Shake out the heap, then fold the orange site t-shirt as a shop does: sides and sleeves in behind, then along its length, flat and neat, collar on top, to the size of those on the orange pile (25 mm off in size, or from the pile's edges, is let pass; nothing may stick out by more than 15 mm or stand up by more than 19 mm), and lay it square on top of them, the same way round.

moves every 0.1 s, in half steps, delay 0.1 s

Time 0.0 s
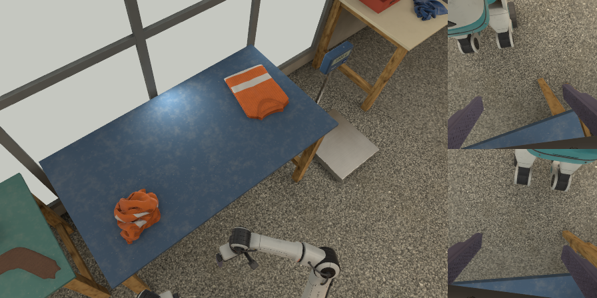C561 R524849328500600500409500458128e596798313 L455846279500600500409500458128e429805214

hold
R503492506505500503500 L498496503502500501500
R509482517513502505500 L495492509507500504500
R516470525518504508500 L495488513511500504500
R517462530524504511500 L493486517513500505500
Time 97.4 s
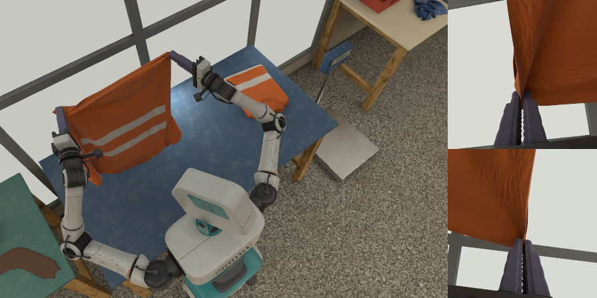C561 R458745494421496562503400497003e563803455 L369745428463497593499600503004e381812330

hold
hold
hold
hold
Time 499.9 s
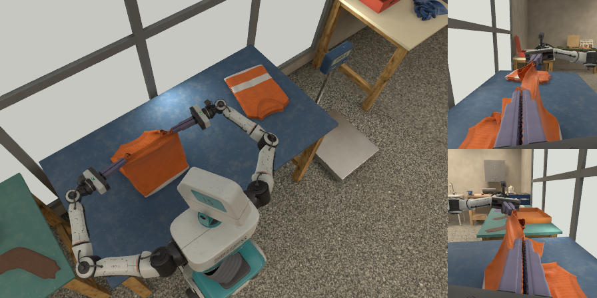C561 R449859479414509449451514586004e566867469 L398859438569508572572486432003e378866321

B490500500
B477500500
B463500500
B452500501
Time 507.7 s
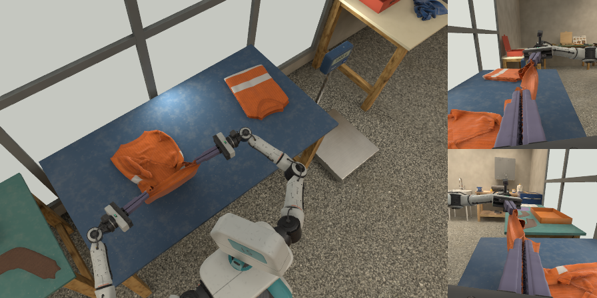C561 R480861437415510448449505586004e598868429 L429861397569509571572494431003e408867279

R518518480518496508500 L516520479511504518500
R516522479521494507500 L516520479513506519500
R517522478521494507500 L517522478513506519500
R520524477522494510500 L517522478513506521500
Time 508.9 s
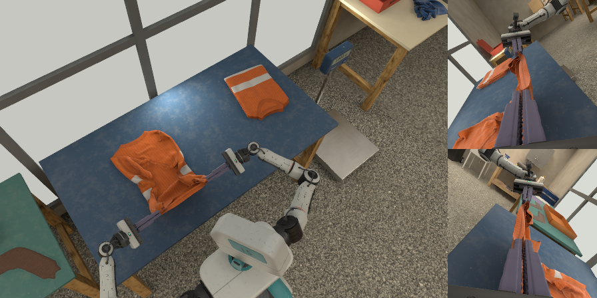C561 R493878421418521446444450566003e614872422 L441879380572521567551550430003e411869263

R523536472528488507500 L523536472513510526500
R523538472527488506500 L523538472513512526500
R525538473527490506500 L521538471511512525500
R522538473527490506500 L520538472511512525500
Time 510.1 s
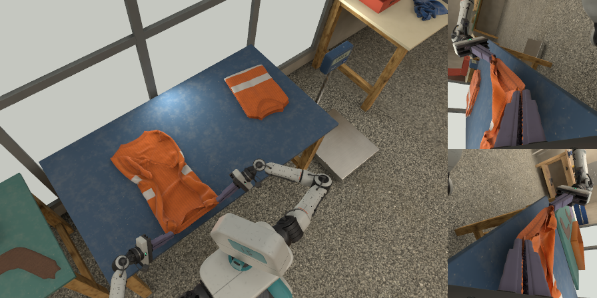C561 R507903404427542446445417511003e626869415 L455903363570542558497582444003e415865250

R514530483520490505500 L513530482508510518500
R512528486519490504500 L512528484509510517500
R512526486518490505500 L512528484507508516500
R512526486516492504500 L511526485507508516500
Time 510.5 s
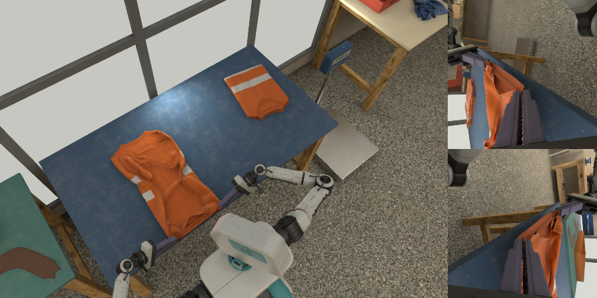C561 R509909401429547447448415495003e628868414 L457909360568547556483585450003e416864248

R511524488516492504500 L510524487508508514500
R511522488516492504500 L510522487507508513500
R510522490514492503500 L507520488507508513500
R509520491512494502500 L506518490507508513500
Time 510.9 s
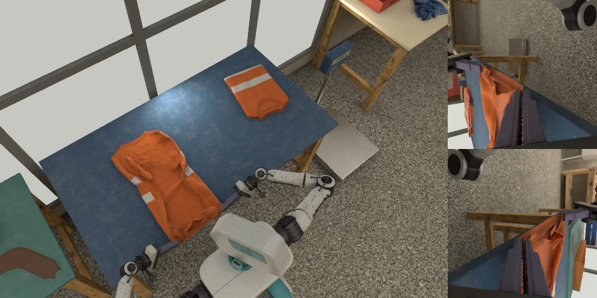C561 R512914398431551448451415482003e630868412 L459914357566551555471585457003e417864247

R507516492512494502500 L505518491506506510500
R506514494510494503500 L507514492504504509500
L503508495
hold
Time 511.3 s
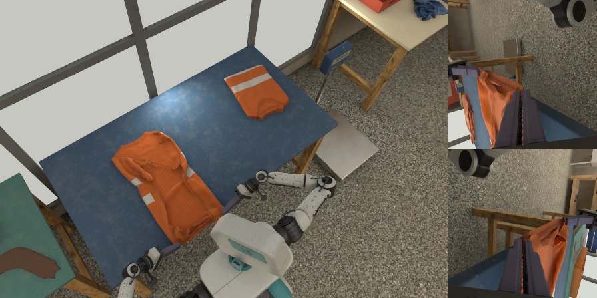C561 R513917397432552449454415475003e630868412 L461917356565553555464585460003e417863246

R500500500
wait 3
L500500500
R502500501503500499500
R502500501503500499525 L500500500500500500525
R500500500500500500500
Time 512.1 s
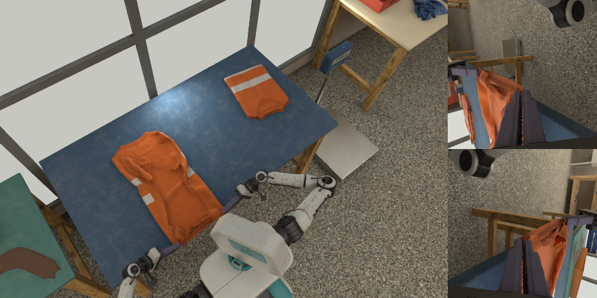C561 R513917397432553450453415474003e630867412 L460917356565553555465585460003e417863246

hold
hold
hold
hold
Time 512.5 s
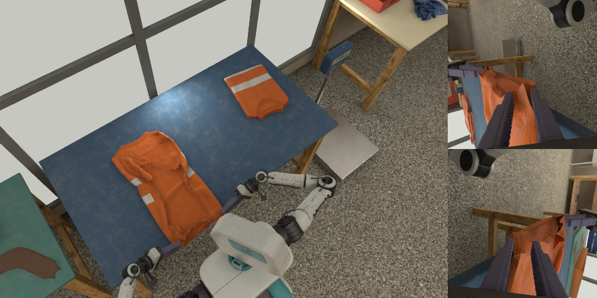C561 R513917397432553450453415474028e630867412 L460917356565553555465585460028e417863246

hold
hold
hold
hold
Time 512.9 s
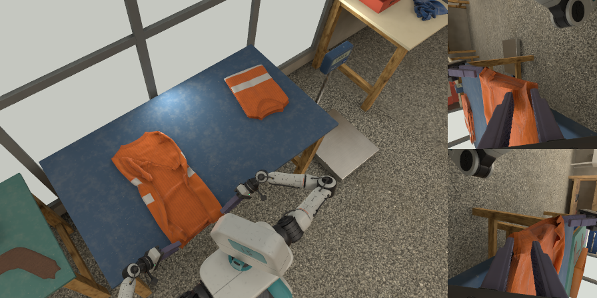C561 R513917397432553450453415474028e630867412 L460917356565553555465585460028e417863246

R502500501 L498500499
R506500506 L495500497
R509500508 L492500493
R509500508500502500500 L489500491501500503500
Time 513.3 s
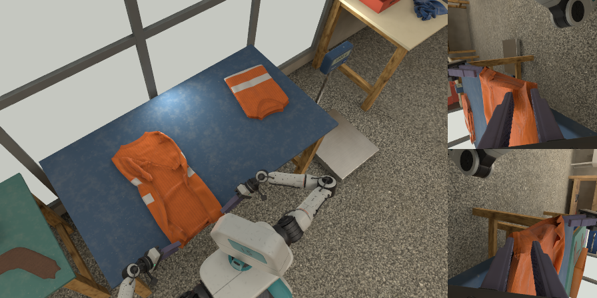C561 R514917398432553450453415474028e631867412 L460917355565553555465585460028e417862245

R511500509 L487500490
R513500510503500499500 L487500490
R515500513501500498500 L484500491498500499500
R518496517499502497500 L481496489
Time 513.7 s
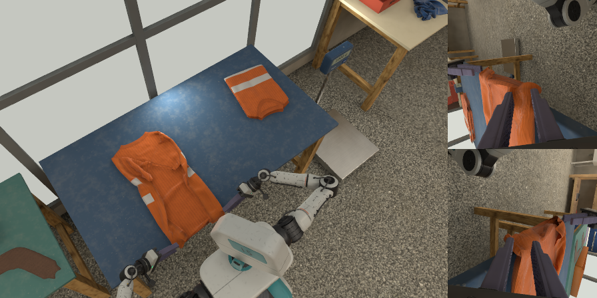C561 R516917400432554451453416474028e633864411 L457917353564553555464584460028e418860244

R520494518499502497500 L477494485497498501500
R521492516500500496500 L475492484
R520490518500500496500 L478490486496498500500
R515488518500502496500 L484488488496498500500
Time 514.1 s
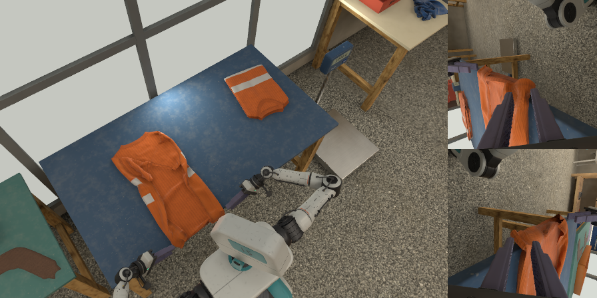C561 R521916403433555451450417475028e634860410 L452916350564554555464584458028e418856242

R507486516498506492500 L488486493491496500500
R499486511493512484500 L493486501483488497500
R494484510489518478500 L495484504475482495500
R491480509489520475500 L496480507473480494500
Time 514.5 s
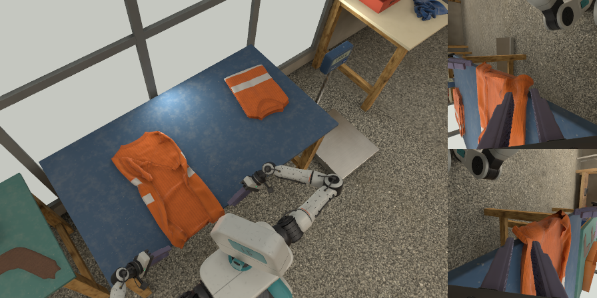C561 R522913407435560453441421481028e634859410 L449913349561559553468579448028e418853241

R489476508489520475500 L498476512473480494500
R487474507489522475500 L498474515472480493500
R485474506488522473500 L497472517472478493500
R485474503488522473500 L497474517472478493500e485518531
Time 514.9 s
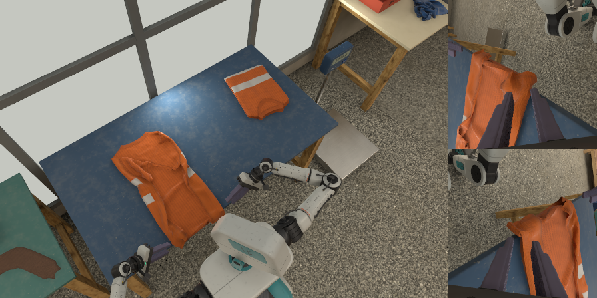C561 R520908408440568458426433498028e631861413 L449907352556567548481567428028e416857245

R483476502487522474500 L496476519471478495500
R483480502487522474500 L496480519471478495500
R485484503489522475500 L499484518473478494500
R484486500489524478500 L502488517476476493500
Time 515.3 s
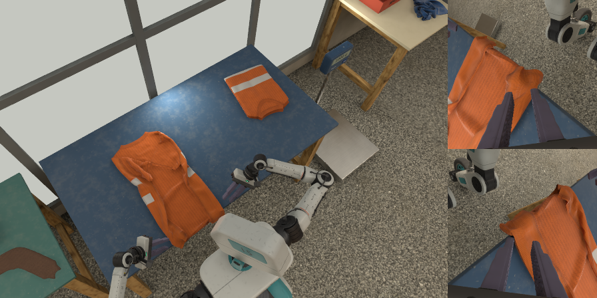C561 R516903409448576461415450517028e622865419 L448902356551575541496550413028e413862254

R484490500488526480500 L502490517479474493500
R481490501490528481500 L502490517481472494500
R481492501491528483500 L504492518480472495500
R480492498491526483500 L506492517480472495500
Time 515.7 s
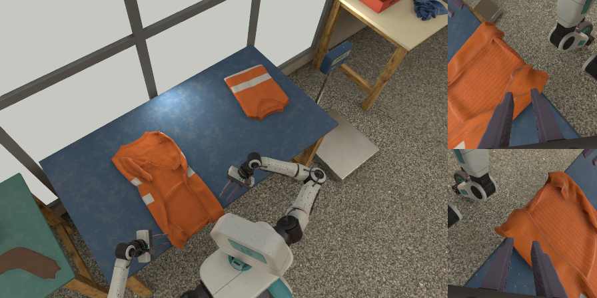C561 R512900409452580465414466538028e615866423 L448900359546580539517535408028e411864262

R480494498491526483500 L505492519482474495500
R480494498491526483500 L506494517482476495500
R481494496491524483503 L508496518482476495503
R481496496493524484500 L508496518484476496500
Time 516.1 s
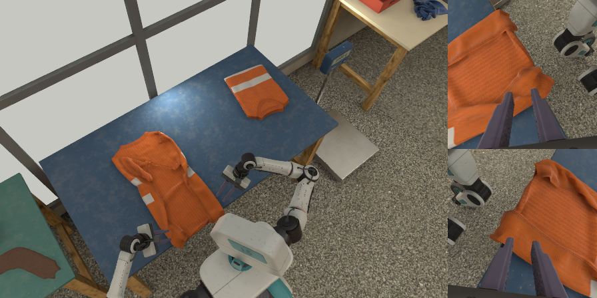C561 R508899409456584468420480556028e607867426 L450899363542584535535520409028e409865270

R481498496493522487500 L509498517486478497500
R483496497493520487500 L509496517486480497500
R484498496493518487500e471490511 L507498516486480497500
R484498496492518489500 L506498515488482498500
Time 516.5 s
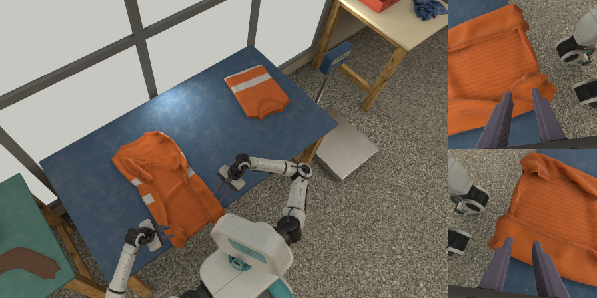C561 R504898408461587470428491569031e600866429 L452898367539586532551509414031e408865278

R487498495494516490500 L507500513489484496500
R489500496496514491500 L508500511490486497500
R489502499497512494500 L505500507494490499500
hold
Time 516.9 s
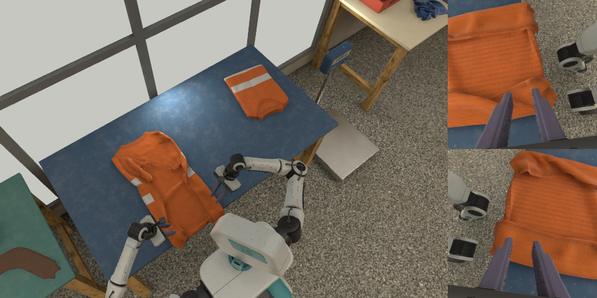C561 R501898407464588471437500577031e595865430 L453898370537588529561501420031e408865283

L502500501498498499500
L502500501
hold
R497504496 L502504501
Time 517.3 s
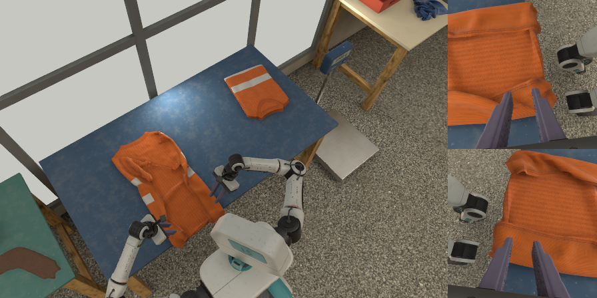C561 R501898407464589471438500578031e595865430 L453898370537588529562500421031e408865284

R492514493 L503514504
R487522490501500498500 L506524506
R485528489 L508530507499500502500
R484532488501500498500 L508534507
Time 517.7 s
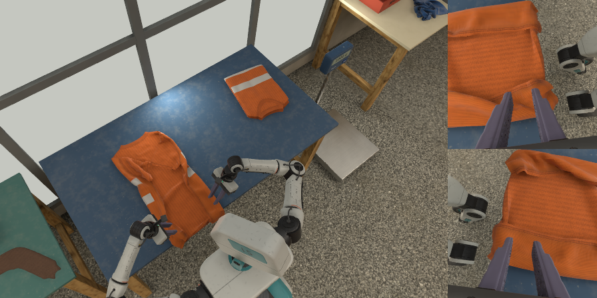C561 R499901406464589471438500578031e593867430 L454902371537589528562500421031e408867284

R482536487 L509534509499500502500
R480536487503500499500 L509534509499500502500
R482532487 L508534507499500502500
R485530487501500498500 L508530507499500502500
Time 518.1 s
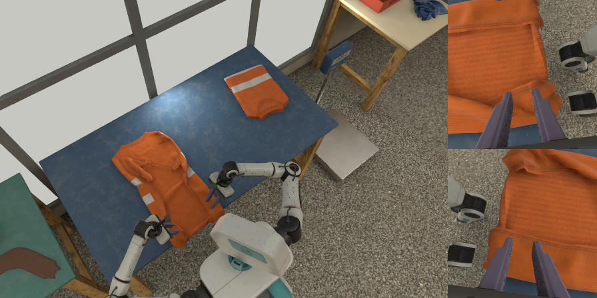C561 R495909403465590472438500578031e589871430 L456909373536589527562500421031e409870286

R487526490 L508526507
R490516494 L504518505
R495508497
hold
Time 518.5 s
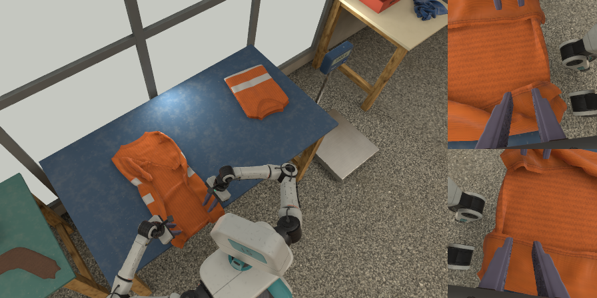C561 R492914401466590472438500578031e587873430 L458914374535590527562500421031e410872287

L500500500
hold
L500502500
R502504501 L500506500
R502508501 L500508500
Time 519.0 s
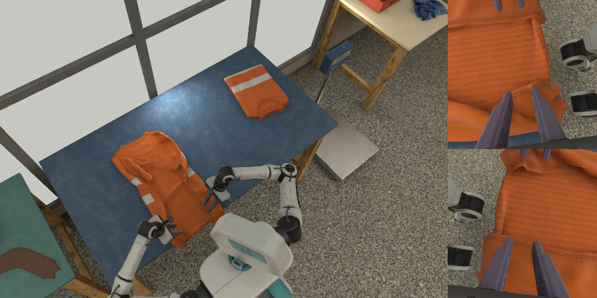C561 R492914401466590473438500578031e587873430 L458915374535590527562500421031e410872287

R500510500 L500508500
R500510500 L500508500
R500508500 L498508499
R500508500 L498510499
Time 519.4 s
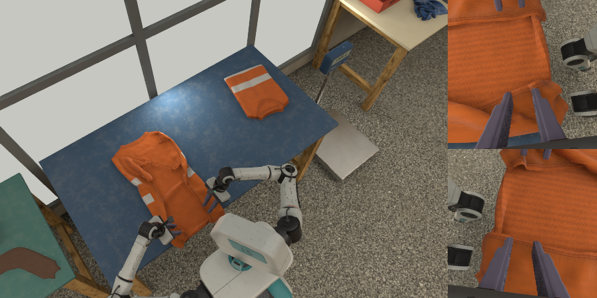C561 R492916401466590472438500578031e588873429 L457916374535590527562500421031e410873286

R500508500 L500510500
R499508502 L502508501
R500508500 L502508501
R500510500 L500508500
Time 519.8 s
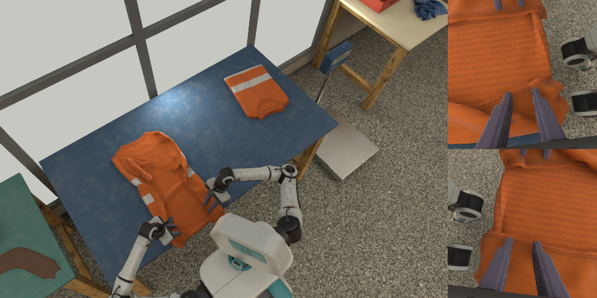C561 R492918401466590473438500578031e588874429 L458918374535590527562500421031e410874286

R500510500 L500508500
R500508500 L500508500
R500508500 L500510500
R500510500 L498510499
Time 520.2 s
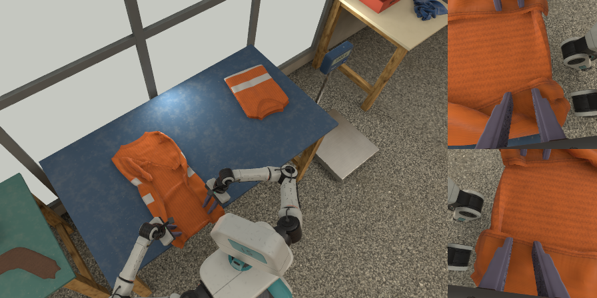C561 R492920401466590472438500578031e588875429 L458920374535590527562500421031e410874286

R500510500 L498508499
R500508500 L500508500499500502500
R500500500 L499500502
L499500502500500500500
